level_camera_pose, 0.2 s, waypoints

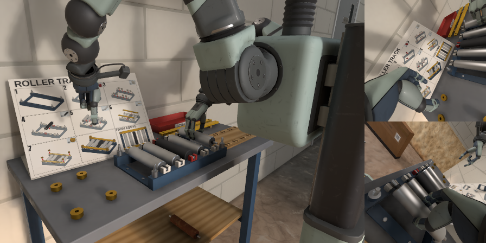R 58 310 848, 1 100 -1, -71 0 -71, 31, tips 12 17 104, 20 60 106, 5 61 105, -8 36 47. L -221 182 614, 1 100 1, 34 0 -94, 29, tips 13 -11 104, 12 -67 105, 5 -37 62, -8 -34 55. Base. Camera 375, 1 29 96, 100 -2 0
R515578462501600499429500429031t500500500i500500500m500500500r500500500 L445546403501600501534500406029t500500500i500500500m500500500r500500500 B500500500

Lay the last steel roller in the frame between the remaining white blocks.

R514579462502600498429500430016t502517496i499490498m500494498 Lt500501500m500500499r500500499
